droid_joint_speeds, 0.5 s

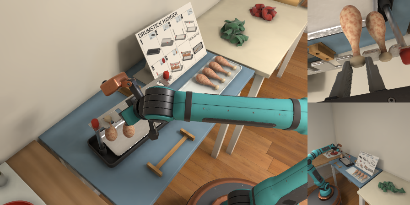R joints -37 -22 114 -31 54 47, 513 228 207, 70 1 -72, -2 100 0, 24. Camera 55 539 838, 49 -47 -73, -69 -72 0

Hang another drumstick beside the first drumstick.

[0.07, 0.07, -0.02, 0.01, -0.09, -0.04, 0.80]
